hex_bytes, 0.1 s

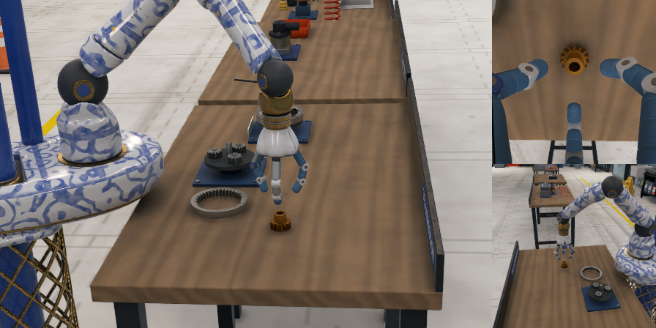R 30 732 1607, -1 100 1, 80 1 -60, 61, tips 0 -38 146, 34 19 146, -33 19 147. Base. Camera 821, -2 38 92, 100 6 0

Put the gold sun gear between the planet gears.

8008008008017FE80B91D800800800800800800800800800800800800
